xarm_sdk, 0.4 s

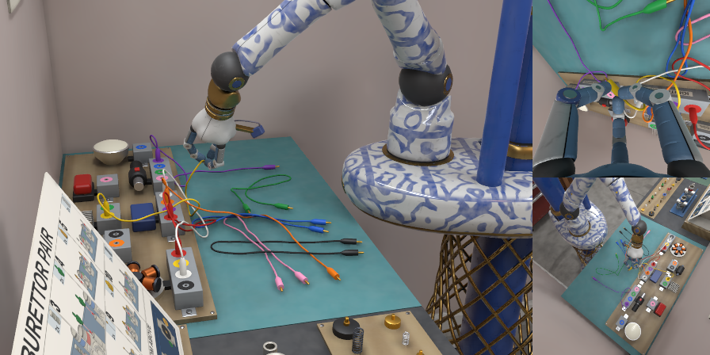R 534 93 936, 27 -38 -89, 46 86 -23, 11, tips 0 -25 147, 8 -1 140, -7 -1 140. Base. Camera 351 1390 1476, 4 -91 -41, -100 -4 1
arm.set_servo_cartesian([534.4, 93.1, 936.3, -165.7, 23.9, 158.0])
arm.set_gripper_position(66)
arm.move_thumb(0.0, -25.1, 146.7)
arm.move_index(8.2, -1.1, 139.9)
arm.move_middle(-7.2, -1.0, 140.1)
base.move(0.0, 0.0, 0.0)

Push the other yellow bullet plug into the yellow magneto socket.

arm.set_servo_cartesian([533.0, 207.3, 958.0, -194.8, 21.5, 136.6])
arm.set_gripper_position(97)
arm.move_index(-10.1, -3.4, 127.7)
arm.move_middle(11.1, -2.8, 128.4)
